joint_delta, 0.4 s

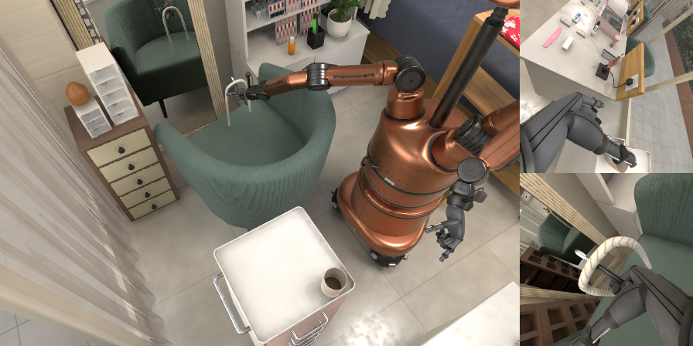R joints 28 80 -50 53 20 -4 146, 531 -709 700, 84 -49 -23, -49 -52 -70, 50, tips 14 -25 96, 19 38 45, 4 37 42, -10 36 43. L joints 23 -8 7 135 64 -27 54, 438 387 1049, 98 4 -20, 17 -71 68, 61, tips 13 11 103, 13 -89 104, 5 -36 62, -8 -34 56. Torso joints 26. Camera 1000 491 1971, -25 -49 -84, -87 49 -3

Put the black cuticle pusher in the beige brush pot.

R503500504505498493498500t501500500i500501499m500501500r500501500 L500500500500499500500501t500500500i500500500m500500500r500500500
